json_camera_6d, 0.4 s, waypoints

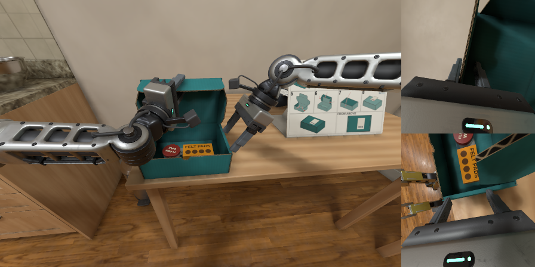R 90 13 405, -49 73 48, -8 -59 81, 80. L -54 -133 365, 30 -74 61, -2 63 77, 29. Base. Head -7 36. Camera 1120, 0 -81 -59
{"right": {"position": [0.090, 0.013, 0.405], "rotation": [-0.870, -0.350, -0.347, -0.085, -0.587, 0.805], "gripper": 0.080}, "left": {"position": [-0.054, -0.133, 0.365], "rotation": [0.954, 0.242, -0.175, -0.019, 0.633, 0.774], "gripper": 0.029}, "base": [0.000, 0.000, 0.000], "head": [-0.122, 0.632]}

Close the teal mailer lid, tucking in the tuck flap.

{"right": {"position": [0.090, 0.022, 0.412], "rotation": [-0.878, -0.332, -0.344, -0.091, -0.590, 0.802], "gripper": 0.080}, "left": {"position": [-0.063, -0.143, 0.337], "rotation": [0.955, 0.091, -0.282, 0.020, 0.931, 0.366], "gripper": 0.044}, "base": [0.000, 0.000, 0.000], "head": [-0.119, 0.631]}
